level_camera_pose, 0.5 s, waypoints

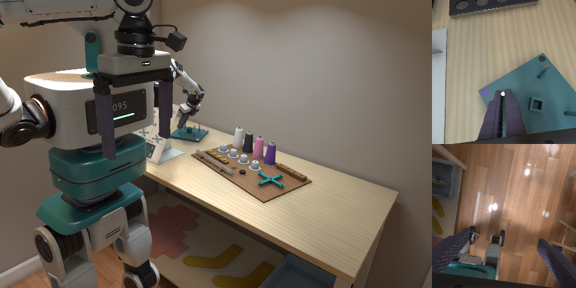R -134 244 568, 0 100 0, -58 0 -81, 128. L -167 631 1729, -37 88 30, 63 0 77, 6. Base. Camera 701, 2 39 92, 100 -6 0
R467561392500600500442500419128 L458658682463588530563500577006 B500500500

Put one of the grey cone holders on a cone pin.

L458658682463588530563500577022
